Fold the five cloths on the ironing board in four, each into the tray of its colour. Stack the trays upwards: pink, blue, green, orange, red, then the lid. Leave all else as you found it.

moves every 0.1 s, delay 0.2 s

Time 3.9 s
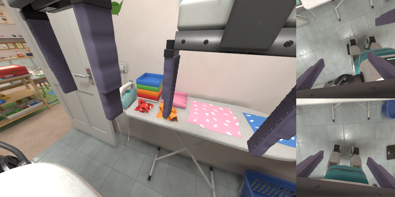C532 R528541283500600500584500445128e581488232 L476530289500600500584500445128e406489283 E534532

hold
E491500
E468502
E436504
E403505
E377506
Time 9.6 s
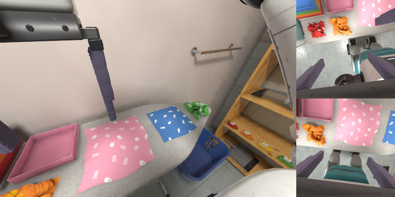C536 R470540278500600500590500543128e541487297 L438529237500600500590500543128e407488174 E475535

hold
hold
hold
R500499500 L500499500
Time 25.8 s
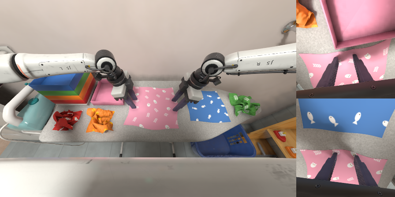C555 R538621319474597501495500400042e614524284 L485621322525597500505499600043e400543291 E500555

R500503500
hold
hold
hold
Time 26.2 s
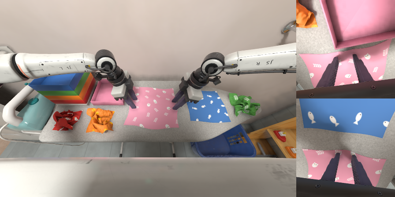C555 R538621319474597500496499400034e614524284 L485621322525597500505499600038e400543291 E500555

L500503501
R500502499499500500493 L500503501501500500493
hold
hold
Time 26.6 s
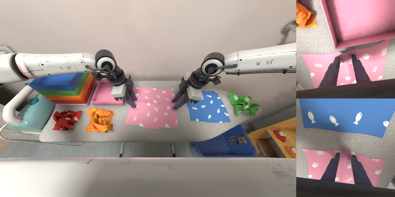C555 R538621319474597500496499400034e614524284 L485621322525597500505499600029e400543291 E500555

R500503499
R500503499499500500493 L500503501500500500492
hold
R500503499499500500492 L500503501500500500493
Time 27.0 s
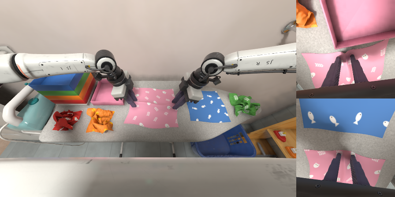C555 R538621319474597500496499400021e614524284 L485621322525597500505499600021e400543291 E500555

hold
R500503499500500500494 L499503501500500500494
hold
R500503499499500500495 L499503500500500500495
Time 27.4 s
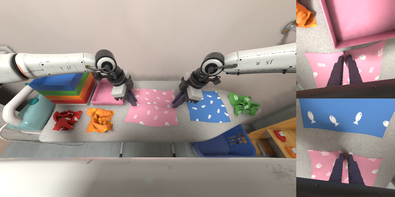C555 R538621319474597500496499400006e614524284 L485621322526597500505499600007e400543291 E500555

hold
hold
hold
hold
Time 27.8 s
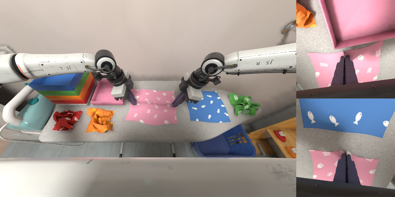C555 R538621319474597500496499400002e614524284 L485621322526597500505499600003e400543291 E500555

L500504500
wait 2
R500494500 L499495499
R500485500 L499486499
R500478500 L500479498
R500477499 L500476497
R500477499 L500477496
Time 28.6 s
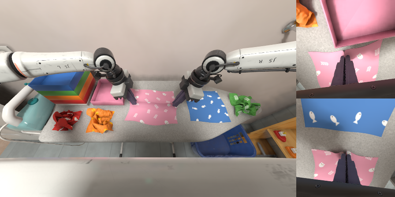C555 R538616319474597500496499400002e615522282 L485616322526597500505499600003e400541291 E500555

R500477500 L500477495500499500500
R501478497500499500500 L500478493
R500478493 L500478490499499500500
R500478489500499500500 L500478487499499500500
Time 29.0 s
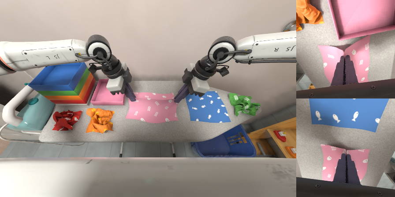C555 R538606318474597500496499400002e616518280 L485606319526597501504498600003e398536290 E500555

R500479486500499500500e504488490 L500479484500498500500
R501481483500498499500 L500481481500498500500
R500482480 L500482479
R500484479500499500500 L499484478499499501500
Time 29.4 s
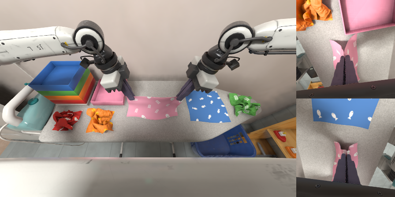C555 R538597314474597500498499400002e618514275 L485598314526597501502498600003e396532288 E500555

R501485479500499500500 L500485478
R501487479 L500487478499499500500e496490495
R500490481500499500500 L499490480499499500500e496491495
R500495489 L499495488
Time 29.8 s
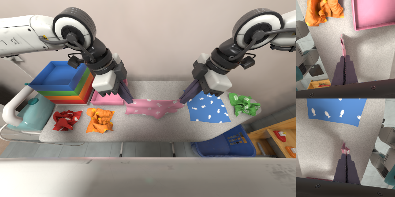C555 R538590303474597500499500400002e622512270 L485590303526597501500499600003e394528286 E500555

hold
R500500500
L500500500
hold
